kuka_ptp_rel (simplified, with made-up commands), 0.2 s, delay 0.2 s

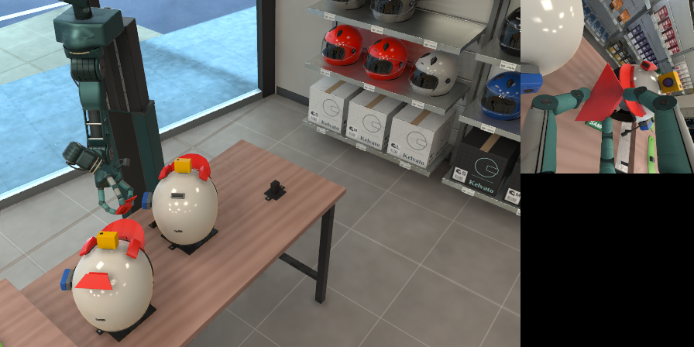R joints -12 9 126 58 -113 42, 445 244 251, 57 66 -49, 82 -43 37, 55, tips 0 -37 152, 31 18 152, -30 18 153. Torso joints 690. Base. Camera 1603 1021 1424, -76 -19 -62, -23 97 -1

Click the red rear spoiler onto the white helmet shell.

PTP_REL {A1 -1.39, A2 1.07, A3 -0.60, A4 -1.31, A5 -0.44, A6 -7.37}
GRIP(40.4)
SET_index({index_x 0.0, index_y -0.5, index_z 1.0})
SET_middle({middle_x -0.9, middle_y 0.0, middle_z -0.5})
